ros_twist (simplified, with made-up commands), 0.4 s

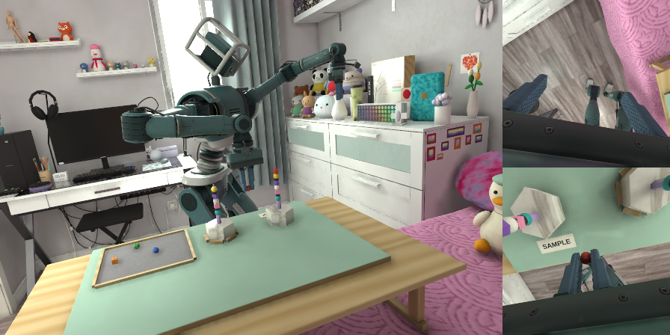R 270 -345 901, 0 0 -100, -77 -64 0, 15. L 517 294 1134, 0 0 -100, 0 -100 0, 110. Base. Camera 649 -1224 1197, -37 90 -24, 93 35 -11

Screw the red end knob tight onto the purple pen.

right_twist: {linear: {x: -0.067, y: -0.163, z: 0.125}, angular: {x: 0.00, y: 0.00, z: 0.00}}
right_gripper: {position: 0.000}
left_twist: {linear: {x: 0.000, y: 0.000, z: 0.000}, angular: {x: 0.00, y: 0.00, z: 0.00}}
left_gripper: {position: 0.110}
cmd_vel: {linear: {x: 0.000, y: 0.000}, angular: {z: 0.000}}
